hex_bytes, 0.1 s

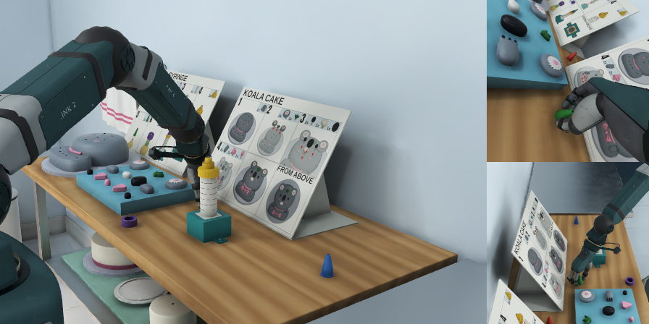R -94 465 1335, 8 100 -2, 22 0 98, 23, tips 15 28 124, 21 67 125, 4 65 125. Base. Camera 1285, 0 27 96, 100 -1 0

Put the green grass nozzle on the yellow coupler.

800800800800800800D678018158008007ED8008007EA7FD800800800
